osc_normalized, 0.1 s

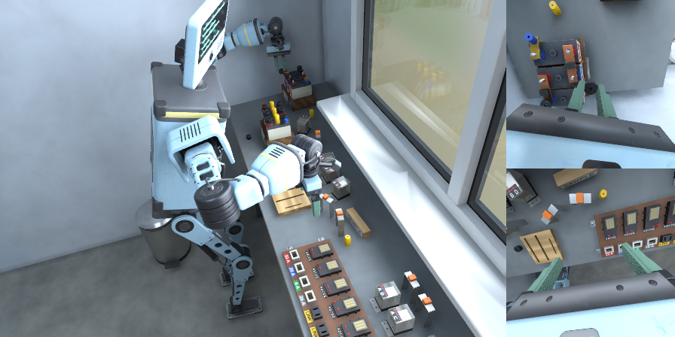R 333 -436 204, 0 1 -100, 0 -100 -1, 110. L 498 469 196, -3 -13 -99, -95 32 -2, 22. Base. Camera 96 -1275 1113, 7 76 -65, 96 -22 -15

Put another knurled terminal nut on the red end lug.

[0.000, 0.000, 0.000, 0.000, 0.000, 0.000, -1.00, 0.067, 0.074, -0.003, -0.032, 0.006, 0.236, 1.00, 0.000, 0.000, 0.000]
